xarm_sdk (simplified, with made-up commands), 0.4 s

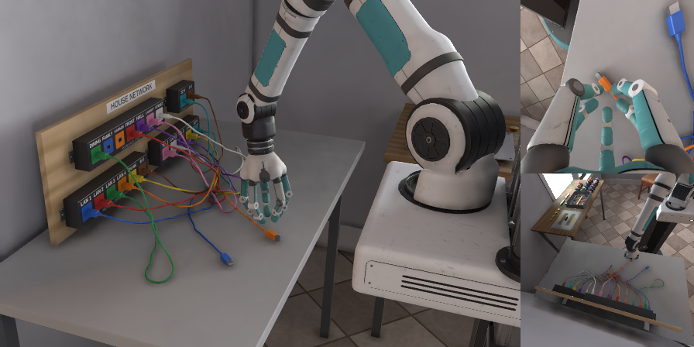R 435 -243 55, -18 11 -98, 83 -52 -21, 30, tips 0 -23 147, 22 -7 147, 14 19 147, -14 19 147, -22 -7 146. Base. Camera 72 907 707, 29 -86 -41, -94 -33 3
arm.set_servo_cartesian([435.4, -242.9, 55.0, -168.1, 0.1, 58.0])
arm.set_gripper_position(164)
arm.move_thumb(0.0, -23.1, 146.8)
arm.move_index(22.2, -7.4, 147.0)
arm.move_middle(13.7, 18.6, 146.6)
arm.move_ring(-14.0, 18.9, 146.5)
arm.move_little(-21.9, -7.3, 146.5)
base.move(0.0, 0.0, 0.0)

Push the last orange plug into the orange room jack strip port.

arm.set_servo_cartesian([423.9, -231.7, 25.5, -169.0, 0.0, 62.0])
arm.set_gripper_position(165)
arm.move_thumb(0.0, -22.3, 146.2)
arm.move_index(22.1, -7.5, 147.0)
arm.move_middle(13.7, 18.9, 147.1)
arm.move_ring(-14.3, 19.1, 146.6)
arm.move_little(-21.8, -7.4, 146.4)
base.move(0.0, -0.1, 0.0)
